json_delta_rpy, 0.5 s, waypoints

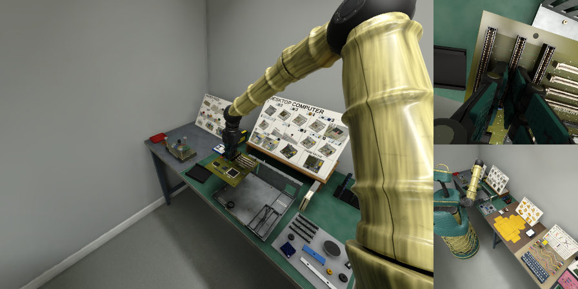R 788 -203 194, 2 0 -100, -79 -61 -2, 8. Base. Head -10 35. Camera 137 -16 728, 81 -14 -58, -17 -98 0

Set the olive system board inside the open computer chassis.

{"arm": {"position": {"x": -52.0, "y": -68.9, "z": -79.0}, "rotation": {"roll": -0.5, "pitch": 0.6, "yaw": -3.1}, "grip": 0.00}, "head": {"pan": 0.1, "tilt": 0.0}}
